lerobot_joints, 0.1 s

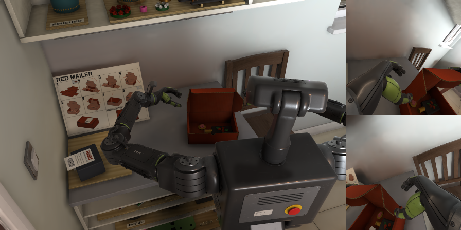R joints 67 58 -76 100 78 -20 69, 576 -139 947, 12 86 -50, 99 -13 1, 60, tips 15 9 125, 24 84 125, 7 84 126, -10 40 66, -21 39 59. L joints 68 50 -70 71 132 -42 6, 612 185 946, -11 -86 -50, -99 13 -1, 59, tips 15 -10 124, 23 -84 125, 6 -84 125, -10 -40 66, -21 -39 60. Torso joints 363. Base. Camera -445 299 1794, 75 -6 -66, -11 -99 -3
{"right_j1.pos": 67.1, "right_j2.pos": 57.5, "right_j3.pos": -75.7, "right_j4.pos": 99.6, "right_j5.pos": 78.1, "right_j6.pos": -20.2, "right_j7.pos": 69.3, "right_grip.pos": 62, "right_thumb_x.pos": 14.6, "right_thumb_y.pos": 9.3, "right_thumb_z.pos": 124.6, "right_index_x.pos": 23.7, "right_index_y.pos": 84.3, "right_index_z.pos": 124.8, "right_middle_x.pos": 6.8, "right_middle_y.pos": 83.9, "right_middle_z.pos": 125.6, "right_ring_x.pos": -9.7, "right_ring_y.pos": 40.5, "right_ring_z.pos": 66.1, "right_little_x.pos": -21.3, "right_little_y.pos": 39.2, "right_little_z.pos": 59.4, "left_j1.pos": 68.4, "left_j2.pos": 50.0, "left_j3.pos": -70.4, "left_j4.pos": 71.3, "left_j5.pos": 132.0, "left_j6.pos": -41.7, "left_j7.pos": 6.0, "left_grip.pos": 62, "left_thumb_x.pos": 15.3, "left_thumb_y.pos": -9.7, "left_thumb_z.pos": 124.4, "left_index_x.pos": 23.3, "left_index_y.pos": -84.2, "left_index_z.pos": 124.9, "left_middle_x.pos": 6.4, "left_middle_y.pos": -83.8, "left_middle_z.pos": 124.9, "left_ring_x.pos": -9.8, "left_ring_y.pos": -39.8, "left_ring_z.pos": 66.2, "left_little_x.pos": -21.1, "left_little_y.pos": -38.9, "left_little_z.pos": 59.5, "t1.pos": 363.1, "forward.pos": 0.0, "left.pos": 0.0, "turn_left.pos": 0.0}

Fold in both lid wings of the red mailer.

{"right_j1.pos": 67.4, "right_j2.pos": 54.0, "right_j3.pos": -75.5, "right_j4.pos": 97.1, "right_j5.pos": 75.7, "right_j6.pos": -21.0, "right_j7.pos": 71.2, "right_grip.pos": 62, "right_thumb_x.pos": 14.7, "right_thumb_y.pos": 9.4, "right_thumb_z.pos": 124.7, "right_index_x.pos": 23.7, "right_index_y.pos": 84.4, "right_index_z.pos": 124.8, "right_middle_x.pos": 6.8, "right_middle_y.pos": 84.0, "right_middle_z.pos": 125.6, "right_ring_x.pos": -9.8, "right_ring_y.pos": 40.4, "right_ring_z.pos": 65.7, "right_little_x.pos": -21.3, "right_little_y.pos": 39.4, "right_little_z.pos": 59.4, "left_j1.pos": 69.0, "left_j2.pos": 47.9, "left_j3.pos": -71.6, "left_j4.pos": 72.2, "left_j5.pos": 129.8, "left_j6.pos": -39.2, "left_j7.pos": 8.8, "left_grip.pos": 63, "left_thumb_x.pos": 15.4, "left_thumb_y.pos": -9.7, "left_thumb_z.pos": 124.4, "left_index_x.pos": 23.8, "left_index_y.pos": -84.8, "left_index_z.pos": 125.3, "left_middle_x.pos": 6.3, "left_middle_y.pos": -83.9, "left_middle_z.pos": 124.9, "left_ring_x.pos": -9.9, "left_ring_y.pos": -39.9, "left_ring_z.pos": 66.2, "left_little_x.pos": -20.8, "left_little_y.pos": -38.8, "left_little_z.pos": 59.5, "t1.pos": 363.1, "forward.pos": 0.0, "left.pos": -0.1, "turn_left.pos": 0.0}
